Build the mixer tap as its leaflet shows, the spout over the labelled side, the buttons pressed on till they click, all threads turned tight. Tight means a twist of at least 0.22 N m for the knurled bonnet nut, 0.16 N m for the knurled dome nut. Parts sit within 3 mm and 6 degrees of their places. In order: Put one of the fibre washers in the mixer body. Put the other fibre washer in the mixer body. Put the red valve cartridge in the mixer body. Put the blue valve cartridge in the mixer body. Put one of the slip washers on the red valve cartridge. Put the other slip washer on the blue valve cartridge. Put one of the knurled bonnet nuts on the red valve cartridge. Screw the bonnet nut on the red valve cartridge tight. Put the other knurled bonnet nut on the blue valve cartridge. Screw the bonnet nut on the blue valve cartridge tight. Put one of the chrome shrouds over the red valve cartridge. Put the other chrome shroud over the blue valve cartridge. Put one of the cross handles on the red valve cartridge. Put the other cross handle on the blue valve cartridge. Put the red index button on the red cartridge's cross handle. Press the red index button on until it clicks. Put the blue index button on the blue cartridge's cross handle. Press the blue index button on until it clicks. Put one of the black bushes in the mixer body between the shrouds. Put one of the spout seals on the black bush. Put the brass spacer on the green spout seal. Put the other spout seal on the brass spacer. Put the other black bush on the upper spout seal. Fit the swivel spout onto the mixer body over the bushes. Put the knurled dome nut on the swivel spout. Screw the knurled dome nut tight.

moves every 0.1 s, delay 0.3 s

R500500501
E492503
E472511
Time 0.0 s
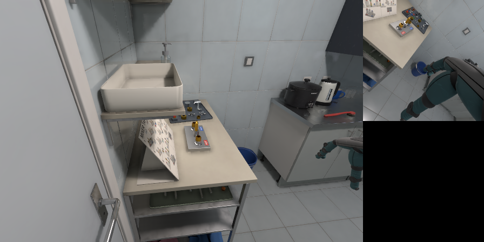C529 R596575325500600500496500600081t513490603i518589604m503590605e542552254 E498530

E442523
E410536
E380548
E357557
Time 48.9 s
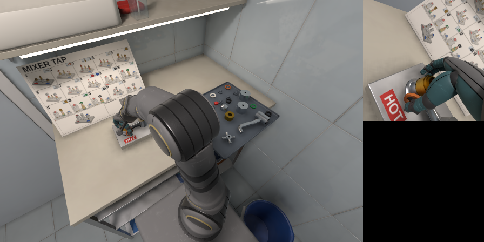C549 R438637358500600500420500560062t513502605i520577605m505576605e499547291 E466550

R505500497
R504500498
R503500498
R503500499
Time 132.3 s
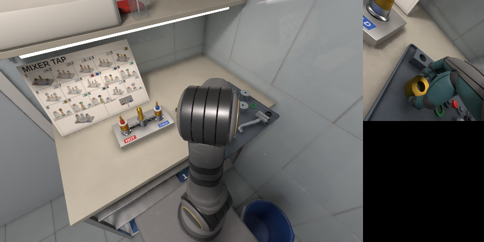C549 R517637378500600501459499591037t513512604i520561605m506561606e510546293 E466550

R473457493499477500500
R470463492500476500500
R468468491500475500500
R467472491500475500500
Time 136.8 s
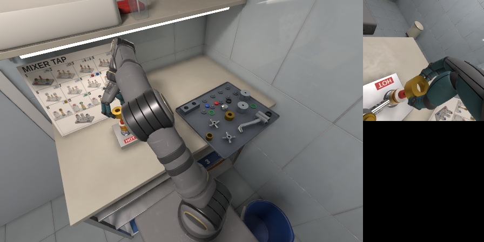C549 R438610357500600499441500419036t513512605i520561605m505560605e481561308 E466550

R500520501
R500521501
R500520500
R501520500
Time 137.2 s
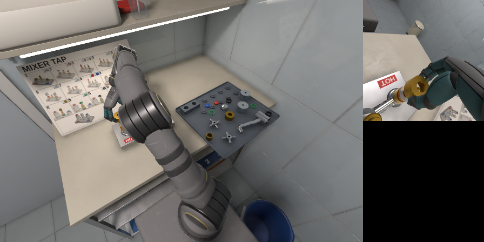C549 R438617357500600499441500419036t513512605i520561605m505560605e480561308 E466550

R501516500
R501513500
hold
hold
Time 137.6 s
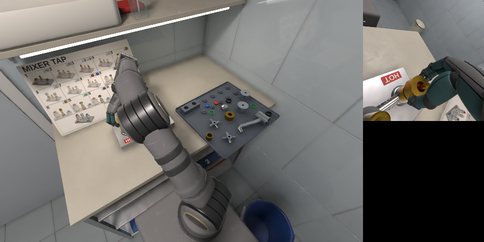C549 R438624357500600499441500419036t513511605i520561605m505560605e479562308 E466550

hold
Rt500514498
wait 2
R501500501500507500500t500516497m500492497
R502499501501518500500t501517497i499493498
R502499501501537500500
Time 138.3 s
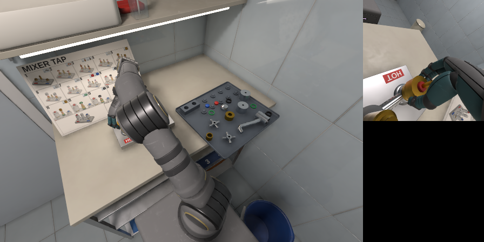C550 R441628355500600500441500419036t513512605i520560605m505560605e482566307 E466550

R501499502501554500500e521472467
R501499502500566500500
R501499502500571501500
R502499501500573501500
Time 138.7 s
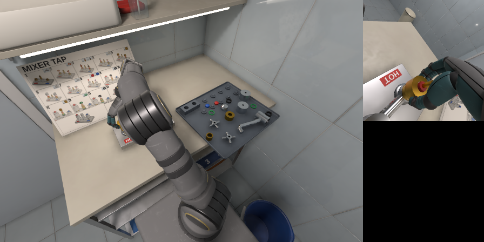C550 R442628355501600500418501443036t512512604i520561605m505560605e486560301 E466550

R503500501500572500500
R503500501500564500500
R502500501501555501500
R501500501501548501500t503514498i499490499m500489497e514496485
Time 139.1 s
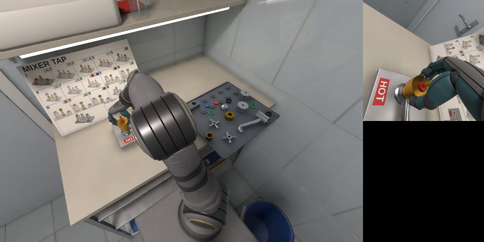C549 R439626358501600500402501521036t511513604i520561605m505561605e495548290 E466550

R500500500501547501500
R500500500501549500500
R500499500501553500500
R501498500501560499500
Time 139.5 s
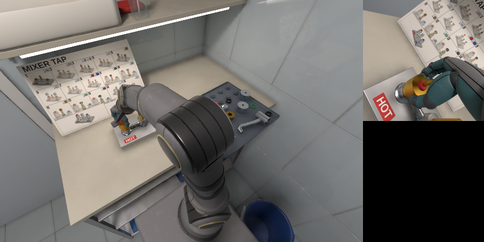C549 R439626358500600499431501573036t513514604i520562605m505562605e502546284 E466550

R501498500501566500500
R500499500501570499500
R500499500501572499500
R500500500501573499500
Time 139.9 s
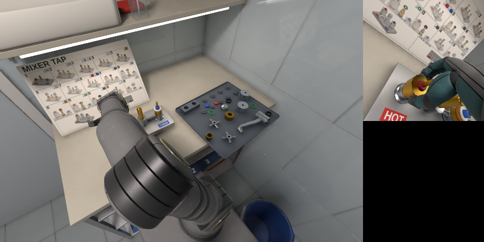C549 R439626358500600499489501599036t513513604i520562606m505561605e481554267 E466550

R500500500500572500500
R500500499500565499500
R500500499500557499500
R500500500500547499500
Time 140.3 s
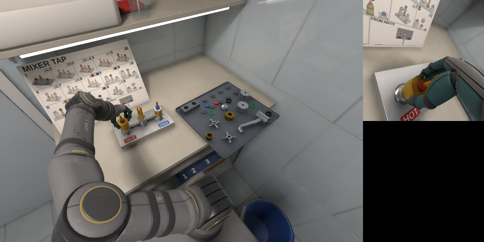C549 R439625358499600500565500576036t512512605i520561606m505560605e460574266 E466550

R500500500499538500500
R500499500499525500500
hold
hold
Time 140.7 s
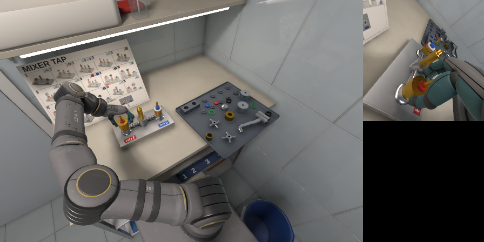C549 R439626357500600501596500527036t512512605i520561606m505560605e454583280 E466550

hold
hold
R500500501t502512499i499493499m500493498
Rt501504500i500498500m500498500
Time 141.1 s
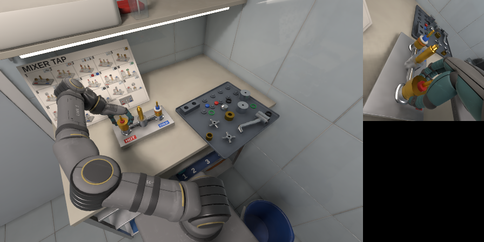C549 R439626357500600500599500516037t512512605i520561606m505561605e453584283 E466550

Rt500499500i500501500m500501500
Rt500499500i500501500m500501500
Rt500498500i500502500m500502500
Rt500498500i500502500m500502500
Rt500495500i500507500m500507500
Rt501497500
Rt501500500
Ri500501500
R501499501500499500500
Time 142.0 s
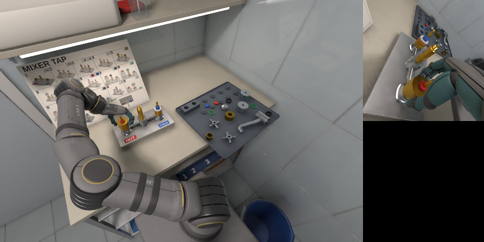C549 R439626357500600500599500516048t512507605i520568606m505568606e453584283 E466550

R501499501500493500500
R501499501500483500500t500501500
R500500501500464500500e507488465
R500500501500446501500
R500499501500434500500
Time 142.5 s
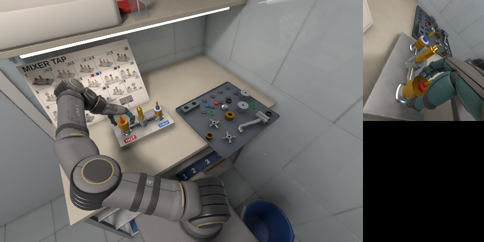C549 R439626358500600500598500520048t513509605i520569606m505570606e454583281 E466550

R501499500500429500500
R501499500500427499500
R500500500501427500500
R500501501501427500500
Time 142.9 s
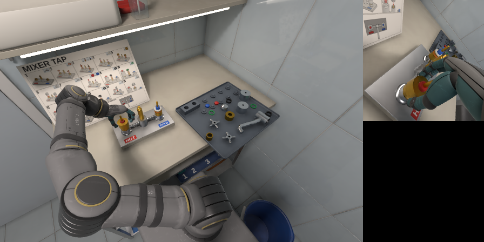C549 R439626358499600500571501571048t513509605i520569606m505570606e461573266 E466550

R500501501501429500500
R500502501500436500500
R499502500500443500500e570469557
R499500500500449501500
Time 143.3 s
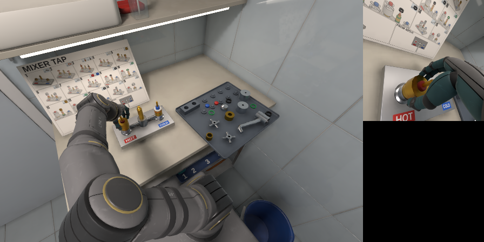C549 R439625358500600499495501600048t513509605i520569606m505570606e482554268 E466550

R500497501500453501500
R500496501501454501500
R499497501501454501500
R499498501500447501500e479507519
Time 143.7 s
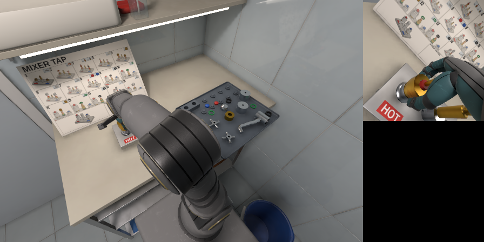C549 R439627357501600499435502576048t513509605i520569606m505570606e501546284 E466550

R499499501500439501500
R499499501500432502500
R499500500499428502500
R501500500499432501500
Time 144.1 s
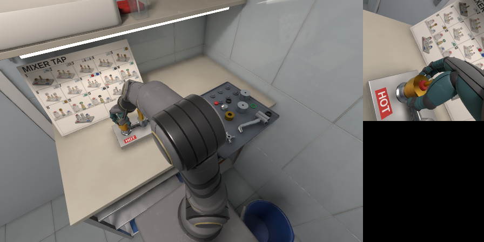C549 R439626357502600500405502531048t513509605i520569606m505570606e496548290 E466550

R502501500499440500500
R502501500499451500500e476526529
R502500500499459500500
R501500500499471500500
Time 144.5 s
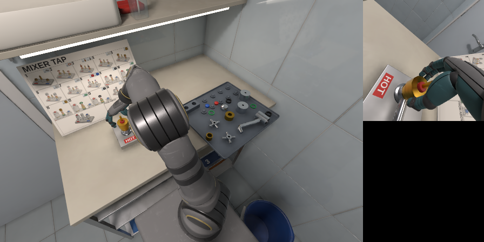C549 R438626357500600501411501455048t513509605i520569606m505570606e485556303 E466550

R501500500
hold
hold
R501500500500500500500
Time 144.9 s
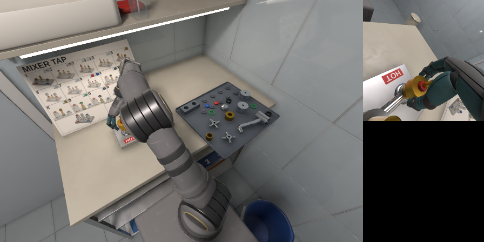C549 R439626357500600500439500421048t513509605i520569606m505570606e480562309 E466550

hold
Rt500503500i500498500m500496500
Rt500504500i500496500m500495500
R500499501t500505500m500495500
Rt500504500i500495500m500495500
Rt500499500i500493500m500494500
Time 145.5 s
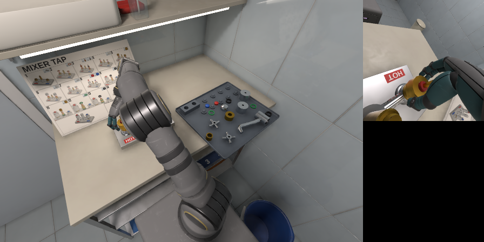C549 R439626357500600500441500419045t513510605i520568606m505568606e480562309 E466550

Ri500493500m500499500
Rt500502499i500497499m500499499
Rt500510499i500496499m500497499
R501500501t501516497i499494498m500493498
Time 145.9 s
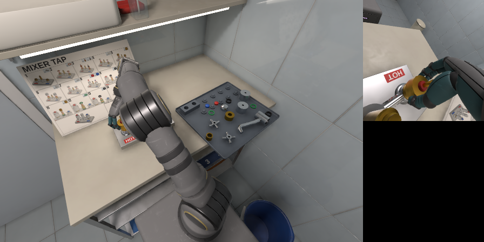C549 R439626357500600500441500419039t513512605i520563606m505563606e480562309 E466550

Rt500513498m500494498
Rt500513498i499492498m500493498
hold
Rt501513498
hold
R500499501500502500500t501514498
R500499501500509500500
R500499501500521500500m499492498
R500499501500540500500t501515497
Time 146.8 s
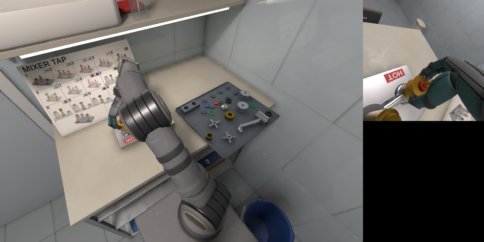C549 R439626357500600500441500419036t513513604i520562605m506563605e480562309 E466550

R500499501500556500500t501516497i499491498
R500499501500567500500t501517497m500492498e531469458
R501500501500572500500i498490498
R501500501500573500500
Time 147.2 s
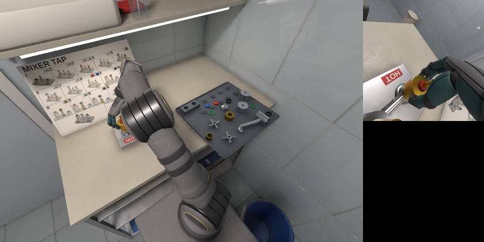C549 R439626357500600500421500439036t513514604i521562605m505562605e484556304 E466550

R502500501500570500500m500492498
R502500501501560501500
R501500501501550501500
R501500501501544501500
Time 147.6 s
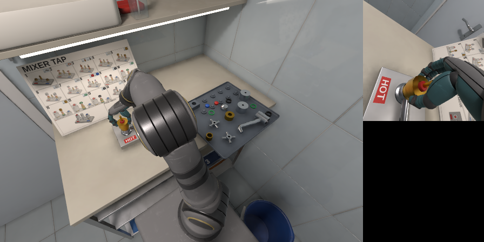C549 R438626357501600499401501515036t512514604i520562605m505562605e497548290 E466550

R501500501501541500500e503498489
R500500501501541500500
R500500502501541500500
R501499502501544499500
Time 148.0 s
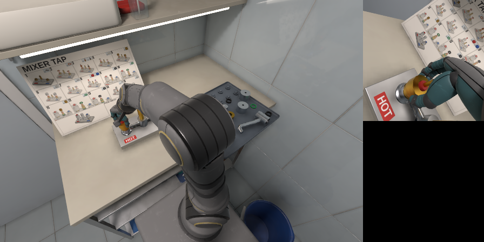C549 R439626357500600499427501568036t512515604i520563605m505563605e504545286 E466550

R501499502501553499500
R502499502501562498500
R502499501501569499500
R501499501501572499500
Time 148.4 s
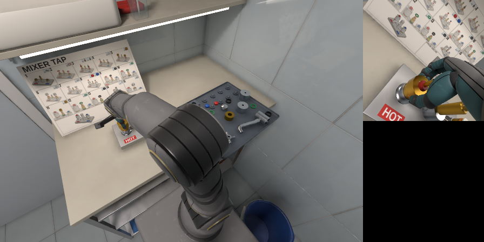C549 R439626358499600499466501594036t512515604i520562605m505563605e493548277 E466550

R501499500501573499500
R501500500500571499500
R501500500500564500500
R501500500500555500500
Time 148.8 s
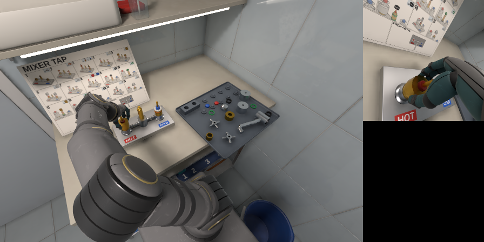C549 R439626358500600500542501591036t513514605i520562605m505562605e469563269 E466550

R501500500500545500500
R501500500500536500500
R501500500500524500500
hold
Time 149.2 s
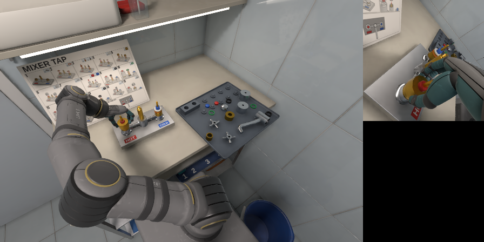C549 R439626358500600500591500541036t513514605i520562605m505562605e458575280 E466550

R501499500t503517496
hold
hold
Rt501512498i499493499m500494498
